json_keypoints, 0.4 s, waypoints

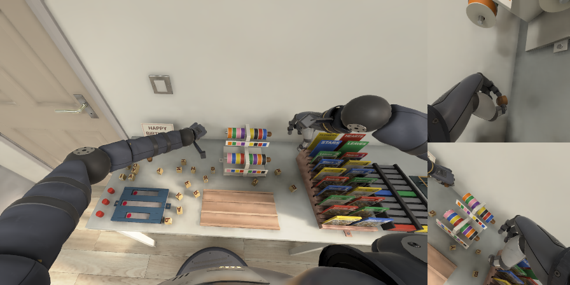R 436 -326 1107, 0 0 -100, 100 -1 0, 37, tips 15 11 124, 15 82 125, 6 44 74, -10 40 66, -21 39 59. L 688 10 880, 44 26 -86, -62 78 -8, 9, tips 15 -29 124, 15 -63 125, 7 -44 66, -10 -41 58, -21 -40 53. Base. Camera 126 -10 1507, 64 -8 -77, -13 -99 0
{"right": {"points": [435.3, -326.2, 1227.4, 407.5, -325.9, 1107.3, 464.2, -326.2, 1107.6], "thumb": [14.5, 10.8, 123.9], "index": [15.0, 81.7, 125.1], "middle": [6.0, 43.5, 73.9], "ring": [-9.9, 40.1, 65.9], "little": [-21.5, 38.7, 59.2]}, "left": {"points": [635.5, -21.0, 983.0, 679.0, 21.6, 878.6, 697.0, -1.0, 880.9], "thumb": [15.3, -29.3, 124.0], "index": [15.3, -62.9, 125.0], "middle": [6.9, -43.6, 66.0], "ring": [-9.5, -40.6, 58.1], "little": [-21.3, -40.5, 52.9]}, "base": [0.0, 0.0, 0.000]}

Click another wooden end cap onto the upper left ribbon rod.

{"right": {"points": [435.6, -326.4, 1227.3, 408.0, -326.1, 1107.2, 464.2, -326.4, 1107.5], "thumb": [14.5, 11.0, 123.9], "index": [15.4, 81.6, 125.2], "middle": [5.8, 43.7, 73.7], "ring": [-10.0, 40.2, 65.5], "little": [-21.5, 39.3, 59.3]}, "left": {"points": [643.8, -16.4, 1016.7, 671.9, -2.3, 900.4, 686.0, -16.0, 903.9], "thumb": [16.1, -39.2, 121.6], "index": [17.5, -53.4, 122.5], "middle": [6.9, -44.6, 62.9], "ring": [-10.5, -42.1, 56.1], "little": [-21.1, -41.1, 52.0]}}
